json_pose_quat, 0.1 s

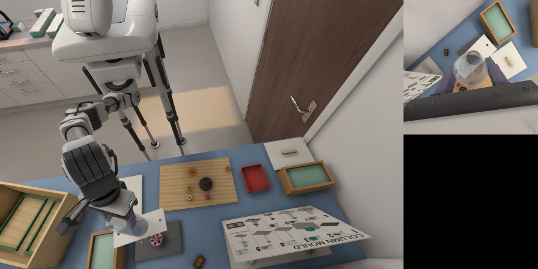R 872 87 420, 27 -12 -96, -39 -92 0, 59. Base. Camera 984 314 932, -55 3 -83, 15 99 -5
{"arm": {"position": [0.872, 0.087, 0.420], "rotation": [0.031, 0.969, -0.196, 0.144], "gripper": 0.059}, "base": [0.000, 0.000, 0.000]}

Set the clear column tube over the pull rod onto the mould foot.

{"arm": {"position": [0.889, 0.083, 0.403], "rotation": [0.043, 0.956, -0.250, 0.144], "gripper": 0.049}}
